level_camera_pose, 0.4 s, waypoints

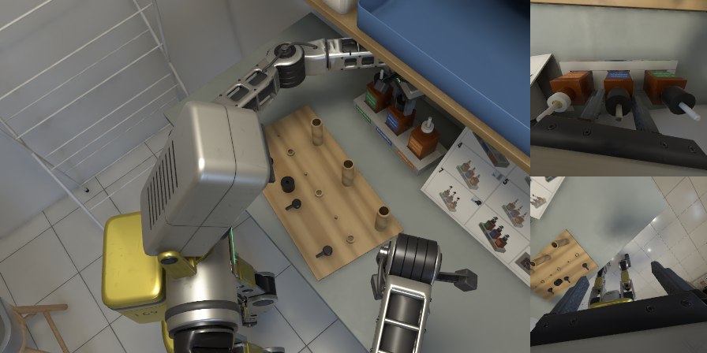R 113 840 201, 0 100 0, 12 0 -99, 110. L 226 1067 766, 0 100 0, -31 0 95, 47. Base. Camera 2049, -11 88 47, 99 13 0
R528710300500600500512500401110 L556767442500600500469500595047 B500500500

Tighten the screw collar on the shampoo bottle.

R528710301 L556767442500600500462500592047
